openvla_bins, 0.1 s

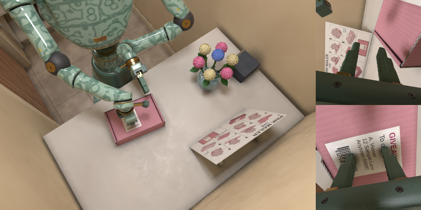R -129 61 1113, 3 38 92, 40 84 -36, 44. L -54 -68 1094, 44 90 -1, -14 8 99, 30. Base. Camera 1148, -1 -35 -94

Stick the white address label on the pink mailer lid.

128 127 124 128 128 128 103 131 127 127 128 128 128 70 128 128 128
